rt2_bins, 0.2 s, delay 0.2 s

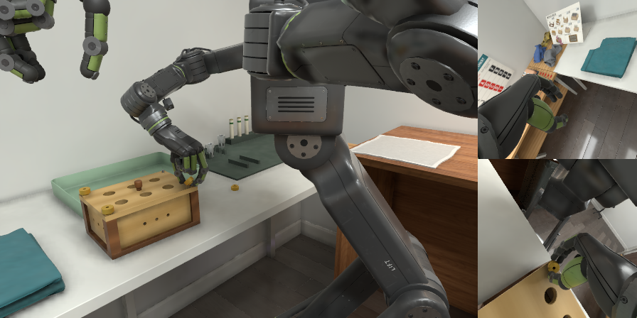R 276 23 884, -1 0 -100, -100 8 1, 23, tips 15 26 124, 24 64 126, 6 65 125, -10 40 66, -22 40 59. L 207 484 1179, 0 0 -100, -94 -35 0, 34, tips 15 -23 124, 23 -71 126, 6 -71 125, -10 -40 66, -22 -39 60. Base. Camera -26 768 1192, 22 -92 -31, -97 -22 -3

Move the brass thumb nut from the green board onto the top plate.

0 127 128 128 128 129 107 244 129 133 126 127 126 127 129 126 127 128 128 126 129 128 127 128 128 128 128 128 128 166 128 128 128 128 128 128 128 128 128 128 128 128 128 128 128 128 128 128
